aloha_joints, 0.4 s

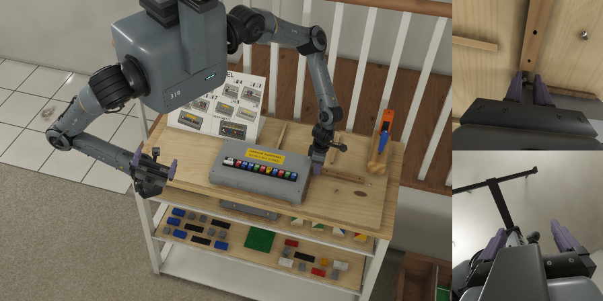R joints -43 23 -21 130 44 73 143, 240 -246 580, 38 0 92, 73 61 -30, 94. L joints 3 63 -54 83 -38 -22 -60, 244 464 36, 0 0 -100, 55 -83 0, 25. Torso joints 715. Base. Camera 1145 -676 1625, -56 41 -72, 62 78 -3
[0.054, 1.097, -0.939, 1.448, -0.661, -0.376, -1.040, 0.27, -0.752, 0.394, -0.363, 2.275, 0.772, 1.266, 2.494, 1.00, 0.715, 0.000, 0.000, 0.000]

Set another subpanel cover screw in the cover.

[0.060, 1.067, -0.948, 1.402, -0.643, -0.371, -1.066, 0.27, -0.752, 0.395, -0.362, 2.275, 0.772, 1.266, 2.494, 1.00, 0.715, 0.000, 0.000, 0.000]
